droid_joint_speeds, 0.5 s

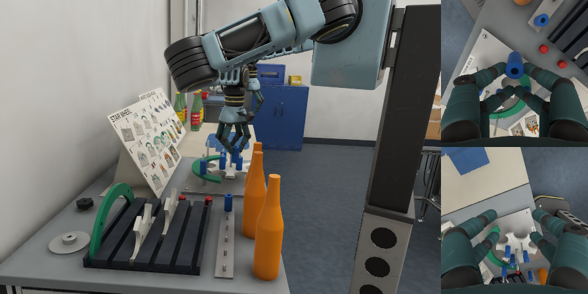R joints 88 63 -103 102 -95 78 32, 462 -308 211, -2 -3 -100, -99 -14 3, 46, tips 18 -31 131, 19 31 131, -19 31 130, -19 -31 130. L joints 63 32 -91 115 63 -86 -32, 345 56 151, -1 -1 -100, 45 89 -1, 17, tips 18 17 131, 19 -17 131, -19 -7 128, -19 7 128. Torso joints 856. Base. Camera -78 879 426, 47 -83 -29, -86 -50 4

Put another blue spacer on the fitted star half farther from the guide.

[0.00, 0.00, 0.00, 0.00, 0.00, 0.00, 0.00, 0.58, 0.000, 0.000, 0.000, 0.000, 0.000, 0.000, 0.000, 0.000, 0.000, 0.000, 0.000, 0.000, 0.10, -0.84, 0.00, -0.95, 0.13, 0.05, -0.83, 0.98, 0.000, -0.008, -0.003, 0.001, 0.011, -0.005, 0.000, 0.010, -0.003, 0.000, -0.011, -0.004, 0.000, 0.000, 0.000, 0.000]
